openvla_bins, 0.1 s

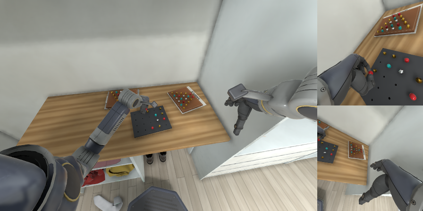R 247 35 398, 0 66 75, 18 -74 65, 96, tips 15 -12 123, 21 106 124, 4 106 125, -13 107 122, -28 104 102. L -79 28 726, 0 66 75, -26 73 -64, 1, tips 18 -34 106, 19 -57 108, 6 -44 68, -10 -40 60, -21 -40 55. Base. Camera 619, 0 -66 -75

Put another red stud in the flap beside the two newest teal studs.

128 128 128 128 128 128 255 128 128 128 128 128 128 128 128 128 128 128 128 128 128 128 117 115 131 128 124 123 0 128 128 128 128 128 128 128 128 127 128 128 128 128 127 127 128 128 128
